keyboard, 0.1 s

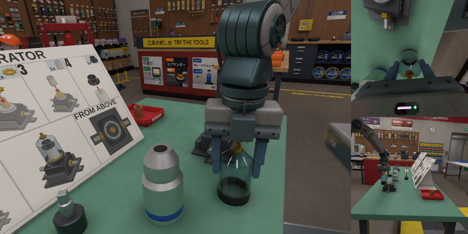R 100 224 302, 0 100 1, 98 1 -22, 57. Camera 1085, -1 38 93, 100 3 0

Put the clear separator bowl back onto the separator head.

> r11 q2 x11
